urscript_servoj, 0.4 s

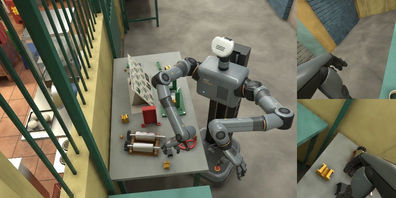R joints 107 34 -115 88 -96 80 -47, 542 -81 92, 0 -1 -100, 51 -86 1, 59, tips 17 4 124, 26 79 124, 6 79 125, -13 40 67. L joints 93 70 -75 102 78 -115 141, 606 300 346, 17 -4 -98, 5 -100 5, 96, tips 17 13 122, 29 -106 124, 6 -107 124, -18 -107 121. Torso joints 640. Base. Camera 1274 426 1547, -52 -45 -73, -58 81 -9
servoj([1.8635, 0.5883, -2.0036, 1.5370, -1.6684, 1.3908, -0.8176]) # right
rq_move(99) # right
set_thumb([0.017, 0.004, 0.124]) # right
set_index([0.026, 0.079, 0.124]) # right
set_middle([0.006, 0.079, 0.125]) # right
set_ring([-0.013, 0.040, 0.067]) # right
servoj([1.6224, 1.2295, -1.3124, 1.7780, 1.3603, -2.0047, 2.4616]) # left
rq_move(0) # left
set_thumb([0.017, 0.013, 0.122]) # left
set_index([0.029, -0.106, 0.124]) # left
set_middle([0.006, -0.107, 0.124]) # left
set_ring([-0.018, -0.107, 0.121]) # left
set_torso([0.640])
set_base([0.000, 0.000, 0.0000])

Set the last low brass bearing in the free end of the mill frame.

servoj([1.7656, 0.5068, -2.0133, 1.3181, -1.6982, 1.3286, -0.9119]) # right
rq_move(158) # right
set_thumb([0.017, 0.019, 0.123]) # right
set_index([0.026, 0.075, 0.124]) # right
set_middle([0.006, 0.075, 0.124]) # right
set_ring([-0.013, 0.040, 0.065]) # right
servoj([1.6224, 1.2304, -1.3119, 1.7793, 1.3612, -2.0049, 2.4618]) # left
set_thumb([0.017, 0.012, 0.122]) # left
set_base([0.000, 0.000, -0.0002])
